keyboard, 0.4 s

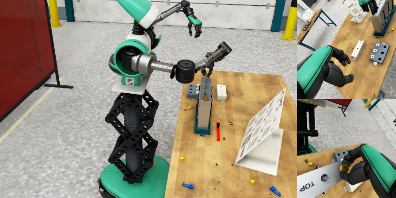R 355 777 1714, -2 100 1, -51 -1 86, 18, tips 16 29 125, 24 63 125, 7 63 125, -10 43 57, -22 41 52. L 316 655 2100, -1 100 -1, -70 0 72, 29, tips 15 -25 125, 24 -68 125, 7 -69 125, -10 -40 66, -22 -39 60. Base. Camera 1012, 0 49 87, 100 0 0

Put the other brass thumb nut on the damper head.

R> f7 x15
